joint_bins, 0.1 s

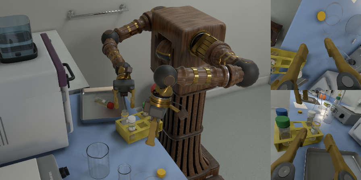R joints 81 -4 87 82 14 19 69, 470 302 78, 35 92 -20, 93 -36 -1, 45. L joints 134 75 55 86 -88 -86 -32, 470 550 105, 21 10 -97, 62 76 21, 44. Torso joints 337. Camera 833 1235 763, -34 -78 -53, -92 40 1

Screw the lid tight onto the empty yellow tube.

125 127 130 127 125 128 126 116 123 123 127 114 135 127 138 113 128
